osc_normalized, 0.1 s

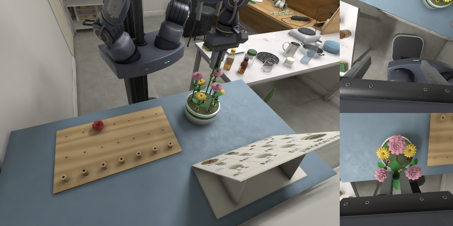R 539 15 283, 0 0 -100, -27 -96 0, 14. L 296 193 351, 0 0 -100, 0 -100 0, 110. Camera 863 -456 632, -49 41 -76, 59 81 6

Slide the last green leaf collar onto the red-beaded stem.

[0.001, -0.013, -0.055, 0.000, 0.000, 0.000, 1.00, 0.000, 0.000, 0.000, 0.000, 0.000, 0.000, -1.00]
